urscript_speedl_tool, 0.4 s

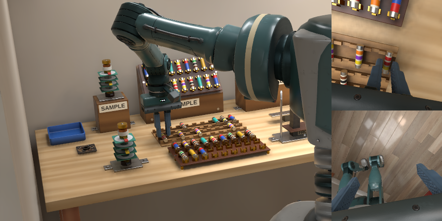R 755 360 1093, 0 100 0, 87 0 -49, 110. L -48 614 1526, 1 100 0, -96 1 -26, 17. Base. Camera 648, -2 34 94, 100 7 0

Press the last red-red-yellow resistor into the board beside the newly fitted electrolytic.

speedl(in_tool([0.000, 0.000, 0.000, 0.00, 0.00, 0.00]), a=5) # right
rq_move(0) # right
speedl(in_tool([0.000, 0.000, 0.029, 0.00, 0.00, 0.00]), a=5) # left
rq_move(255) # left
set_base([0.000, 0.000, 0.000])
